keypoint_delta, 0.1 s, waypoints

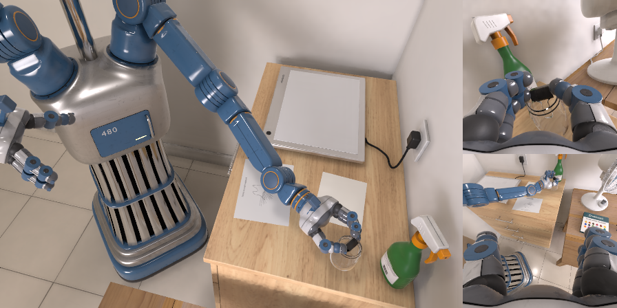R -335 484 436, 83 55 7, 1 11 -99, 115, tips 0 -72 116, 15 70 117, -15 70 117. L 256 722 368, 64 -1 -77, -74 27 -62, 23, tips 0 24 116, 15 -19 116, -15 -24 118. Camera 819, 0 76 65, 100 0 0

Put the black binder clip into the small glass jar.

R500500501 L501499500512497509489505489t500497499i500500500m502506497
